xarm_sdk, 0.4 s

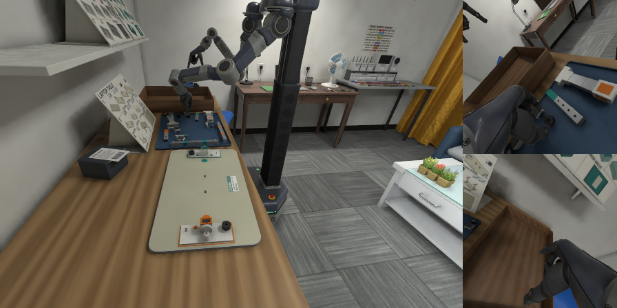R 431 -316 1066, 0 0 -100, 98 -21 0, 61, tips 15 -3 125, 19 100 126, 5 46 93, -10 40 66, -22 39 59. L 497 -11 859, 0 0 -100, 36 93 0, 20, tips 15 -23 124, 15 -71 125, 6 -43 74, -10 -40 66, -22 -39 59. Base. Camera 490 1272 1298, -19 -84 -51, -98 18 5
right.set_servo_cartesian([431.4, -316.4, 1066.2, -180.0, 0.1, 77.8])
right.set_gripper_position(542)
right.move_thumb(14.6, -3.4, 125.5)
right.move_index(18.8, 100.0, 125.9)
right.move_middle(5.2, 45.7, 93.2)
right.move_ring(-9.9, 40.4, 66.0)
right.move_little(-21.7, 39.2, 59.3)
left.set_servo_cartesian([496.6, -10.9, 858.7, 179.8, -0.1, 159.1])
left.set_gripper_position(176)
left.move_thumb(14.9, -22.6, 124.3)
left.move_index(15.0, -71.4, 125.2)
left.move_middle(6.4, -43.5, 74.1)
left.move_ring(-10.3, -40.4, 66.5)
left.move_little(-21.6, -38.9, 59.4)
base.move(0.0, 0.0, 0.0)

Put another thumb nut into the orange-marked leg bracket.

right.set_servo_cartesian([431.5, -316.6, 1066.1, -180.0, 0.1, 77.8])
right.set_gripper_position(625)
right.move_thumb(15.3, -11.9, 122.4)
right.move_index(15.7, 105.5, 123.5)
right.move_middle(6.0, 44.0, 74.7)
right.move_ring(-9.9, 40.4, 65.6)
right.move_little(-21.5, 39.2, 59.3)
left.set_servo_cartesian([496.7, -11.0, 858.7, 179.8, -0.1, 159.1])
left.set_gripper_position(175)
left.move_thumb(14.9, -22.6, 123.8)
left.move_index(14.4, -70.9, 125.3)
left.move_middle(6.9, -43.4, 74.0)
left.move_ring(-10.6, -40.5, 66.0)
left.move_little(-21.3, -38.9, 59.2)
base.move(-0.1, 0.0, 0.0)
